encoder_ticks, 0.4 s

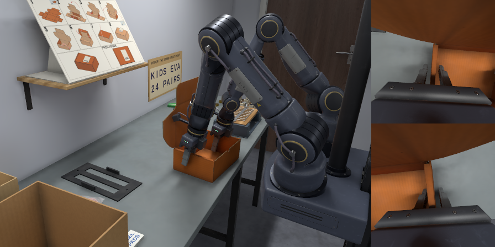R joints -34 52 -27 115 -18 10 35, 446 -117 23, 22 -2 -97, -4 -100 1, 28. L joints -6 43 8 115 -68 30 70, 455 113 58, 24 -1 -97, -3 -100 0, 28. Torso joints 492. Base. Camera -51 1020 613, 46 -81 -37, -86 -51 3
1664,2636,1740,3359,1846,2163,2444,28,1977,2532,2143,3355,1276,2384,2845,28,492,0,0,2048

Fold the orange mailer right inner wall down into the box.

1630,2542,1732,3369,1846,2240,2432,28,2043,2380,2212,3354,1446,2495,2701,54,492,0,0,2048
